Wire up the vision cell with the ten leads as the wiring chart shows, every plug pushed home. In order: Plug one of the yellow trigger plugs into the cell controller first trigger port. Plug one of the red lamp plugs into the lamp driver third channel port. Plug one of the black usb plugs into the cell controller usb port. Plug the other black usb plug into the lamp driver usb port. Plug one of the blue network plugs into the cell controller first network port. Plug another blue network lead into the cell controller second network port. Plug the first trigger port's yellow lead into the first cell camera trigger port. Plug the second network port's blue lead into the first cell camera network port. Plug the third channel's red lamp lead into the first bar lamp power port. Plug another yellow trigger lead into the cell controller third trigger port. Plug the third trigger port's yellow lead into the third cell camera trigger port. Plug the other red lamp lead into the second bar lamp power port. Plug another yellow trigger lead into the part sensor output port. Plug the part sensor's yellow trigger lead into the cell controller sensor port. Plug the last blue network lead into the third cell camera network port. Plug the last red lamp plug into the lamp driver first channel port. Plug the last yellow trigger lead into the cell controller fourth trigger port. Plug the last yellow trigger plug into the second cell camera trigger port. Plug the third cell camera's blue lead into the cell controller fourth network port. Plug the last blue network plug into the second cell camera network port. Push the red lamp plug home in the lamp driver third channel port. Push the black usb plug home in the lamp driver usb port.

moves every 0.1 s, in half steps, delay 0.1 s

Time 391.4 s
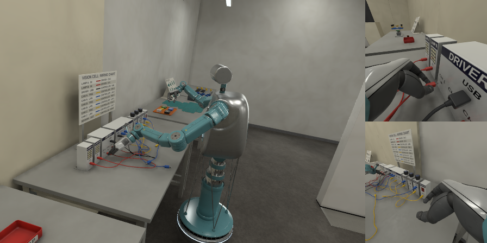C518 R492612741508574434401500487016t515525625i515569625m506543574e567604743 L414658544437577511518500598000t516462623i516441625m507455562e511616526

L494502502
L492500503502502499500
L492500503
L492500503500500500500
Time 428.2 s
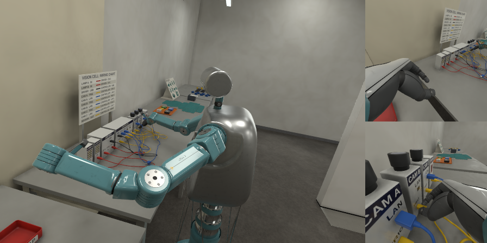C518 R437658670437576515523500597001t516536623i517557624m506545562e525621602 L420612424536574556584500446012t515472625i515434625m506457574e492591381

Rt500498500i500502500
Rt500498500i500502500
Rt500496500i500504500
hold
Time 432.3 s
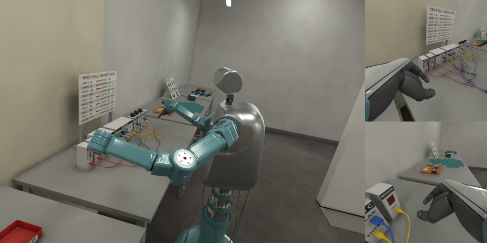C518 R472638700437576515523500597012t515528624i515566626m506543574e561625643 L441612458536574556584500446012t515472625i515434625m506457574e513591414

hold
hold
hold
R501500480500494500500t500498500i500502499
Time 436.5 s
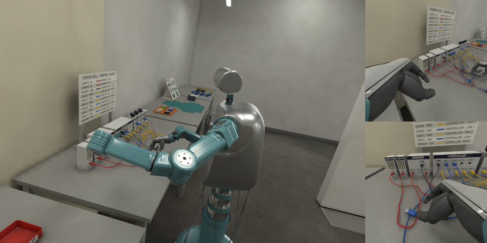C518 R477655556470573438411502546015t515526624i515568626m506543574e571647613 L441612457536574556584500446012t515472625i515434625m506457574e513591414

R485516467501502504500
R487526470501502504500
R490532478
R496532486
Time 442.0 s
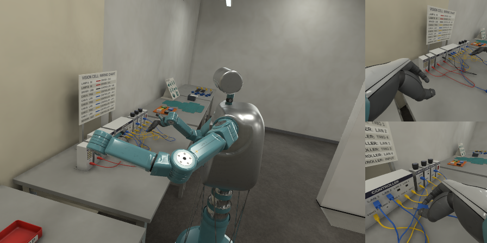C518 R459637609434575494491500600003t515533624i516558625m506544563e552641610 L441612457536574556584500446012t515472625i515434625m506457574e513591414

R432500564499538498500e432460480
R430506558499538498500e430454477
R432514549500536500500e433450475
R437522539502532499500e437448474
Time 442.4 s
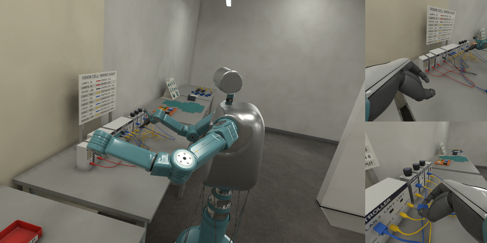C518 R444638623436576512519501598003t515533624i516558625m506544563e538632607 L441612457536574556584500446012t515472625i515434625m506457574e513591414

R448528527502524499500
R457530519500514500500
R471526510498506501500
R481518503
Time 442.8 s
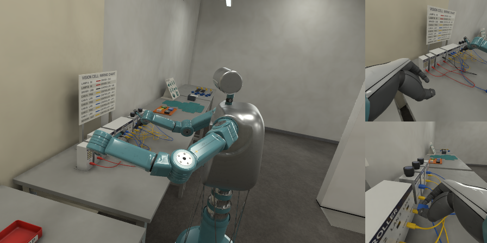C518 R434644629439577522534500594003t515533624i516558625m506544563e526622602 L441612457536574556584500446012t515472625i515434625m506457574e513591414

R491510501500500500500
hold
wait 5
R497500499
R494498499
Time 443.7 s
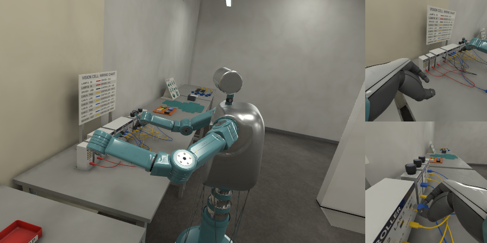C518 R432646629439577522534501594003t515533624i516558625m506544563e525620601 L441612457536574556584500446012t515472625i515434625m506457574e513591414

R493496497
R496496498
R499498498
hold
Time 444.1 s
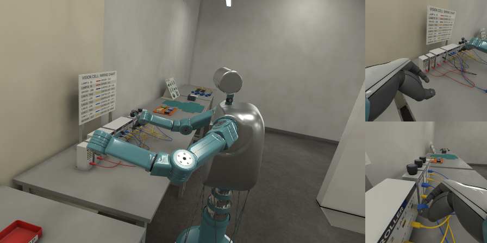C518 R431645629439576522534501594003t515533624i516558625m506544563e524619600 L441612457536574556584500446012t515472625i515434625m506457574e513591414

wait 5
R497500499
R496500501498500501500
R494500502t505533485m500501500
R492498503
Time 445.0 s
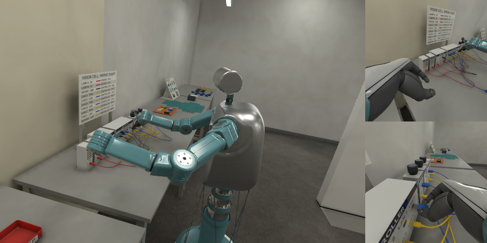C518 R431645629439576521534501594003t515533624i516558625m506544563e523618600 L441612457536574556584500446012t515472625i515434625m506457574e513591414

R494498502
R494500502
hold
hold
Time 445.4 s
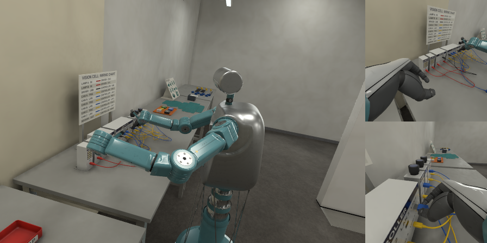C518 R430645629439576521534501594004t515533624i516558625m507545563e522617600 L441612457536574556584500446012t515472625i515434625m506457574e513591414

hold
R496500501
R491500501
R489500502
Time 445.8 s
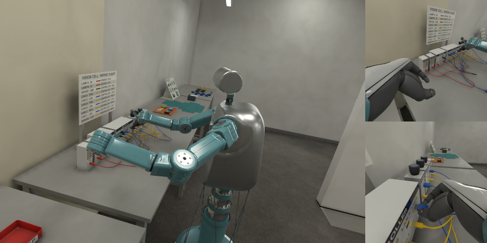C518 R429645629439576521534501594004t515533624i516558625m507545563e522617599 L441612457536574556584500446012t515472625i515434625m506457574e513591414

R489500502
R488500500
R486500500
R486502500e491480504
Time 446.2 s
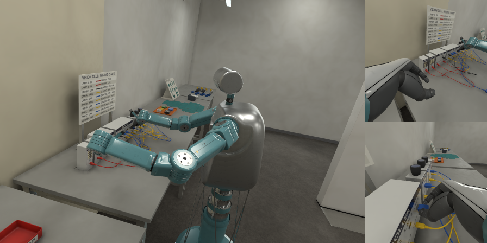C518 R428645630439577521535501594003t514533624i516558625m507545563e521614599 L441611457536574556584500446012t515472625i515434625m506457574e513591414

R484502501t508532485e490480507
R484502501e488480500
R484500501
hold
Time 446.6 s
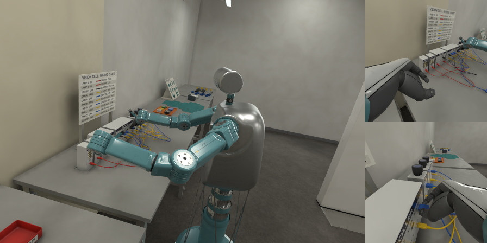C518 R427645630440577522535501594003t514534623i516559625m507545563e519611600 L441611457536574556584500446012t515472625i515434625m506457574e513591414

hold
hold
R496502501
R502500499t507524490i505475488
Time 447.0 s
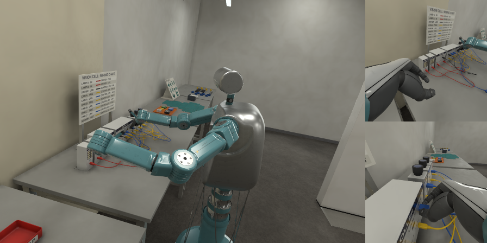C518 R426645630440577521535501594003t513534623i516559625m507545563e519610599 L441611457536574556584500446012t515472625i515434625m506457574e513591414

R502500499t502508498i501491497
R500500500t499500500i500501500
Rt499499500i500501500
Rt499499500i500501500
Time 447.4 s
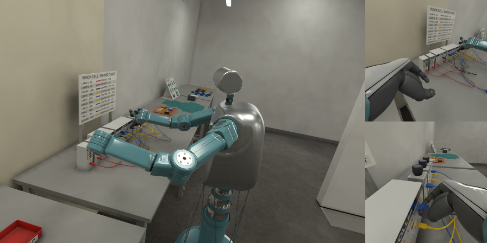C518 R427645630439576521534501594006t513532624i516561625m507545563e520613600 L441612457536574556584500446012t515472625i515434625m506457574e513591414

Rt500498500i500501500
Rt501495500i500505500m500499502
Rt502493500i500508500m500501504
Rt502495500i500506500m500500505
Rm500499508
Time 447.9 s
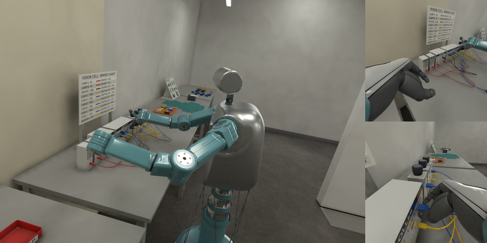C518 R427645630439576521534501594010t513529624i516564625m507545564e520612600 L441612457536574556584500446012t515472625i515434625m506457574e513591414

Rm500498507
R506492498m500498504
R512484497m500500502
R521472496m500500502
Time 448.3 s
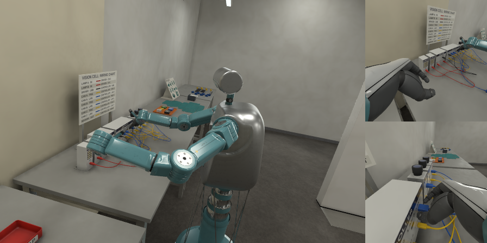C518 R427645630439576521534501594016t515525624i516569625m507544572e520613600 L441612457536574556584500446012t515472625i515434625m506457574e513591414

R530462495
R541456492
R548458490
R546466489i499500500
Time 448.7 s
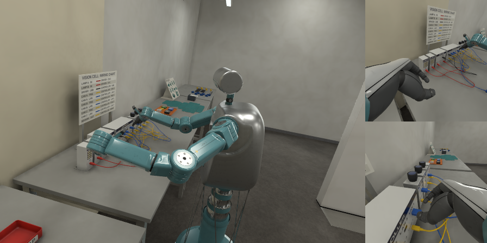C518 R433637628439576521534502594016t515525624i516569625m507543574e524618603 L441612457536574556584500446012t515472625i515434625m506457574e513591414

R537478490
R521490496
R507496500
hold
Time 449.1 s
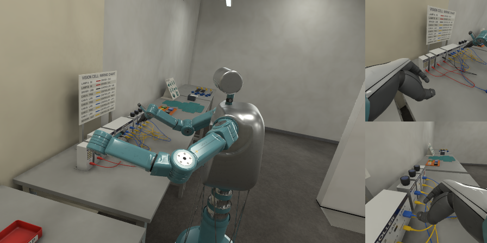C518 R441631626439576521534502594016t515525624i515569625m507543574e528623605 L441612457536574556584500446012t515472625i515434625m506457574e513591414

hold
hold
B500498498
B500490493
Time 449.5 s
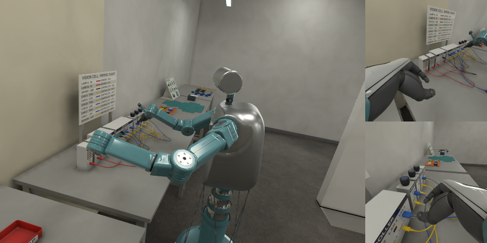C518 R441631627439576521534501594016t515525624i515569625m507543574e528623605 L441612457536574556584500446012t515472625i515434625m506457574e513591414

B500478486
B499466478
B499456472
B498449467
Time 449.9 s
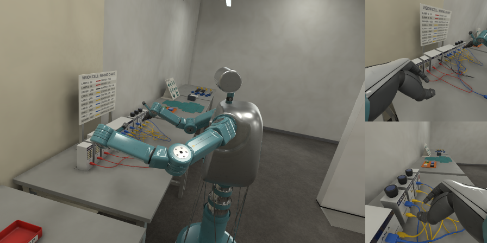C518 R449631645440576524539501592016t515525624i515569625m507543574e533623616 L440612476539574554581500442012t515472625i515434625m506457574e510591426

B497443463
B497439460
B497437458
B497437458
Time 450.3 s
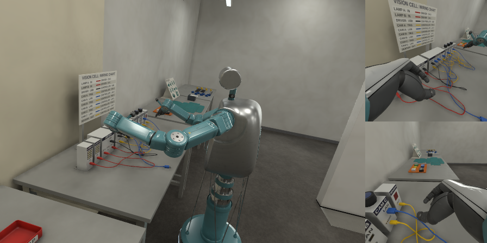C518 R472631686443576531550502587016t515525624i515569625m507543574e551623646 L443612519545574549574500433012t515472625i515434625m506457574e506591460

B498440461
B498445464
B498451468
B498459473
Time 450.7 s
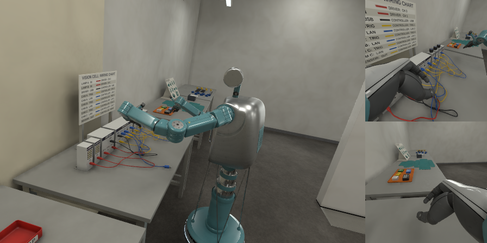C518 R499631725448576538560502580016t515525624i515569625m507543574e573623676 L450612563551574543565500424012t515472625i515434625m506457574e506591497

B499469479
B500480486
B500492494
hold
